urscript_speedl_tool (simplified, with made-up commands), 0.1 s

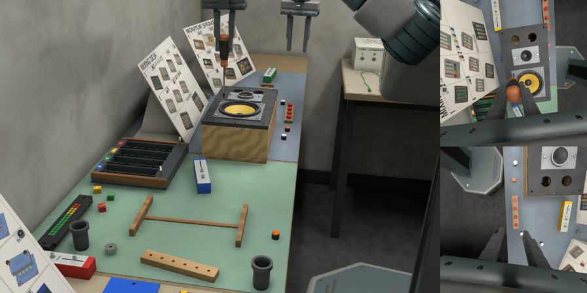R 281 418 1748, 0 100 0, -94 0 35, 46. L 17 362 1512, 0 100 0, 98 0 -18, 29. Base. Camera 1451, 0 42 91, 100 -1 0

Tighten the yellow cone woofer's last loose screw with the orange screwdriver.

right: speedl(in_tool([0.001, 0.004, 0.001, 0.00, 0.00, 0.00]), a=5)
right: rq_move(163)
left: speedl(in_tool([-0.008, -0.004, 0.039, 0.00, 0.00, 0.00]), a=5)
left: rq_move(255)
set_base([0.000, 0.000, 0.00])
